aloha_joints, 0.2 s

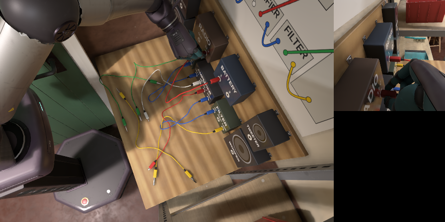R joints -10 53 23 78 101 -72 -2, 687 86 288, 65 -9 -76, -15 -99 0, 0, tips 9 38 123, 15 62 127, 6 45 63, -10 43 56, -22 42 51. Torso joints 839. Base. Camera 404 -234 892, 15 27 -95, 92 -38 4
[-0.167, 0.924, 0.396, 1.366, 1.762, -1.260, -0.030, 0.00, 0.009, 0.038, 0.123, 0.015, 0.062, 0.127, 0.006, 0.045, 0.063, -0.010, 0.043, 0.056, -0.022, 0.042, 0.051, 0.839, 0.000, 0.000, 0.000]

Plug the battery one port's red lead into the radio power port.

[-0.166, 0.922, 0.396, 1.370, 1.758, -1.255, -0.028, 0.08, 0.011, 0.031, 0.123, 0.014, 0.067, 0.126, 0.006, 0.044, 0.065, -0.010, 0.042, 0.057, -0.021, 0.041, 0.052, 0.839, 0.000, 0.000, 0.000]
